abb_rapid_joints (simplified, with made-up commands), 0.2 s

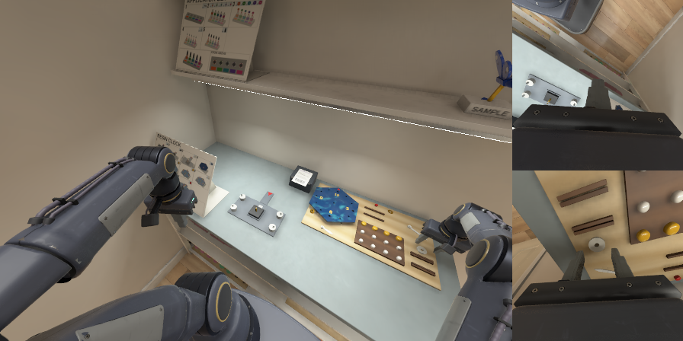R joints 0 58 -30 54 8 58 -7, 655 -354 48, 15 -3 -99, 19 98 0, 46. L joints 26 -33 -5 121 -20 82 -1, 167 376 254, 0 0 -100, -48 88 0, 0. Torso joints 535. Base. Head 32 41. Camera 44 45 697, 64 40 -65, 53 -85 0
T_ROB_R: MoveAbsJ [-0.5,58.2,-30.2,53.6,7.7,57.7,-7.1], v10, fine, tool0;
T_ROB_R: g_MoveTo 46.0;
T_ROB_L: MoveAbsJ [26.3,-32.7,-4.8,120.5,-20.1,81.8,-0.7], v10, fine, tool0;
T_ROB_L: g_MoveTo 0.0;
Set_torso [534.9];
Set_base [0.0,0.0,0.0];
Set_head [31.9,40.8];

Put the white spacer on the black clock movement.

T_ROB_R: MoveAbsJ [0.1,59.6,-29.8,54.6,7.8,55.3,-7.2], v100, fine, tool0;
